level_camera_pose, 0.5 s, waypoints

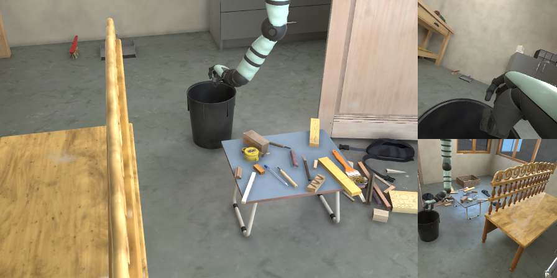R -4 1001 2042, -40 80 45, -12 -53 84, 5, tips 15 32 109, 22 60 110, 5 44 74, -11 40 66, -27 38 59. Base. Camera 1330, -1 55 84, 100 2 0
R499750761460580545488447584005t500500500i500500500m500500500r500500500l500500500 B500500500

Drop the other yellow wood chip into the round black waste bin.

Rm500500501 B500521478
